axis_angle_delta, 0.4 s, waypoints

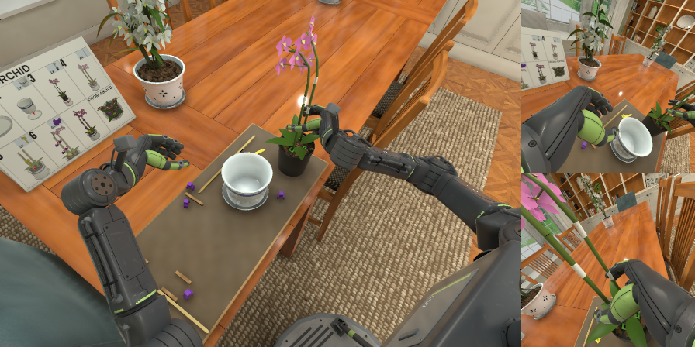R 612 -217 990, 85 24 -47, 27 -96 0, 68, tips 15 5 124, 24 88 125, 6 88 125, -10 40 66, -22 39 60. L 641 140 1045, -18 -81 -56, -98 22 0, 32, tips 15 -23 124, 21 -70 125, 4 -70 125, -12 -71 122, -27 -73 109. Base. Camera 205 302 1573, 44 -42 -80, -62 -78 7

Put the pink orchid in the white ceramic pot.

right position: 0.0 0.0 0.0; gripper: 5.1; thumb: 0.0 0.9 0.0; index: 0.0 -0.9 0.0; middle: 0.0 -0.9 0.0; ring: 0.1 0.0 0.0; little: 0.1 0.0 -0.1
left position: 0.1 0.0 0.1; rotation: 0.68 0.14 0.72 0.2; gripper: 3.3; thumb: 0.0 0.0 0.0; index: 0.1 0.0 -0.1; middle: -0.1 -0.1 0.0; ring: 0.0 -0.1 0.0; little: 0.0 0.0 0.0
base: 0.0 0.0 0.0
